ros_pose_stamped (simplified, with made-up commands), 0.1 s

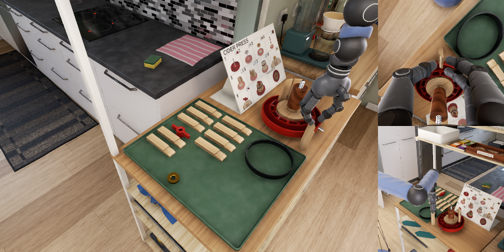R 595 -418 166, -1 0 -100, 53 85 -1, 17, tips 0 -21 177, 15 19 178, -15 19 178. Base. Camera 295 295 736, 61 -38 -69, -53 -85 -1
pose: {position: {x: 0.5948, y: -0.4184, z: 0.1655}, orientation: {x: -0.275, y: -0.961, z: 0.002, w: 0.002}}
gripper: {position: 0.0174}
thumb: {thumb_x: 0.0000, thumb_y: -0.0209, thumb_z: 0.1766}
index: {index_x: 0.0152, index_y: 0.0190, index_z: 0.1777}
middle: {middle_x: -0.0152, middle_y: 0.0190, middle_z: 0.1779}
base: {forward: 0.0000, left: 0.0000, turn_left: 0.000}

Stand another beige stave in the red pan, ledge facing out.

pose: {position: {x: 0.5942, y: -0.4186, z: 0.1560}, orientation: {x: -0.276, y: -0.961, z: 0.002, w: 0.001}}
gripper: {position: 0.0179}
thumb: {thumb_x: 0.0000, thumb_y: -0.0214, thumb_z: 0.1762}
index: {index_x: 0.0152, index_y: 0.0200, index_z: 0.1781}
middle: {middle_x: -0.0152, middle_y: 0.0192, middle_z: 0.1785}
